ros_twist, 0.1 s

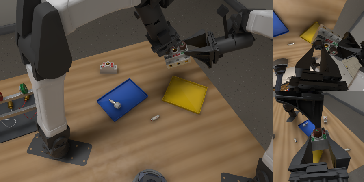R 420 -42 973, -22 91 -35, 96 27 10, 45. L 402 24 966, 1 -46 -89, 50 -77 40, 21. Camera -72 20 1400, 55 12 -83, 21 -98 0

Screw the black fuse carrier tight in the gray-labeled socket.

right_twist: {linear: {x: 0.000, y: 0.000, z: 0.000}, angular: {x: 0.02, y: -0.03, z: 0.00}}
right_gripper: {position: 0.035}
left_twist: {linear: {x: 0.003, y: 0.002, z: -0.004}, angular: {x: 0.00, y: 0.00, z: 0.00}}
left_gripper: {position: 0.042}
